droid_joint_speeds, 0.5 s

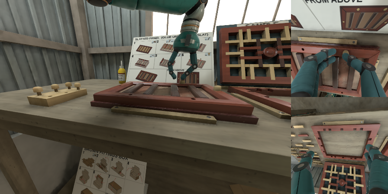R joints 126 117 -60 134 107 -102 -42, 369 -371 203, 29 -17 -94, 2 98 -17, 126, tips 0 -75 146, 12 74 147, -12 74 147. L joints 127 26 -79 54 -85 99 -35, 597 -10 64, -2 12 -99, -2 -99 -12, 15, tips 0 15 145, 12 -17 147, -12 -17 147. Torso joints 350. Base. Head 14 17. Camera 180 23 96, 93 23 -29, 25 -97 0

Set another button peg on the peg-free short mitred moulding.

[0.00, 0.01, 0.00, 0.01, 0.00, 0.00, 0.00, 0.00, 0.000, 0.000, 0.000, 0.000, 0.000, 0.000, 0.000, 0.000, 0.000, 0.00, 0.63, 0.11, 0.85, 0.11, 0.12, 0.26, 0.79, 0.000, -0.011, -0.005, 0.000, -0.003, 0.000, 0.000, -0.005, 0.000, 0.001, 0.000, 0.000, 0.000, 0.00, 0.00]
